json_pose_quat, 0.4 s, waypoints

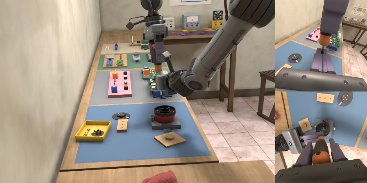R 365 -9 244, -6 22 -97, 23 -95 -23, 47. L 360 9 172, 23 -95 -23, -97 -23 1, 5. Base. Camera 506 1176 544, -5 -94 -33, -100 7 -4
{"right": {"position": [0.365, -0.009, 0.244], "rotation": [0.114, -0.986, -0.118, 0.016], "gripper": 0.047}, "left": {"position": [0.360, 0.009, 0.172], "rotation": [0.386, 0.618, -0.484, 0.485], "gripper": 0.005}, "base": [0.000, 0.000, 0.000]}

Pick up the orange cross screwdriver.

{"right": {"rotation": [0.114, -0.986, -0.118, 0.015], "gripper": 0.020}, "left": {"position": [0.361, 0.009, 0.173], "rotation": [0.385, 0.618, -0.484, 0.485], "gripper": 0.000}}
